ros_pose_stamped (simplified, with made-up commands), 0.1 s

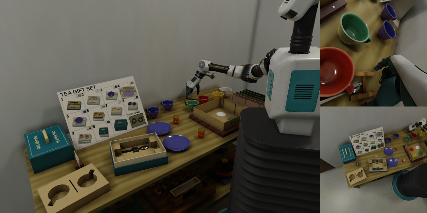R 445 -587 50, 7 -21 -98, 71 69 -10, 58, tips 15 -3 124, 15 96 125, 6 43 74, -10 40 66, -22 39 59. Base. Camera 289 892 673, 23 -87 -43, -97 -25 -3
pose: {position: {x: 0.4454, y: -0.5872, z: 0.0501}, orientation: {x: 0.383, y: 0.917, z: -0.083, w: 0.071}}
gripper: {position: 0.0575}
thumb: {thumb_x: 0.0152, thumb_y: -0.0027, thumb_z: 0.1242}
index: {index_x: 0.0150, index_y: 0.0962, index_z: 0.1252}
middle: {middle_x: 0.0064, middle_y: 0.0434, middle_z: 0.0740}
ring: {ring_x: -0.0100, ring_y: 0.0401, ring_z: 0.0661}
little: {little_x: -0.0215, little_y: 0.0388, little_z: 0.0592}
base: {forward: 0.0000, left: 0.0000, turn_left: 0.000}

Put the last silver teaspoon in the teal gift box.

pose: {position: {x: 0.4460, y: -0.5876, z: 0.0451}, orientation: {x: 0.306, y: 0.946, z: -0.061, w: 0.093}}
gripper: {position: 0.0578}
thumb: {thumb_x: 0.0154, thumb_y: -0.0033, thumb_z: 0.1240}
index: {index_x: 0.0150, index_y: 0.0963, index_z: 0.1251}
middle: {middle_x: 0.0064, middle_y: 0.0431, middle_z: 0.0740}
ring: {ring_x: -0.0100, ring_y: 0.0401, ring_z: 0.0663}
little: {little_x: -0.0214, little_y: 0.0391, little_z: 0.0590}
base: {forward: 0.0000, left: 0.0001, turn_left: 0.000}
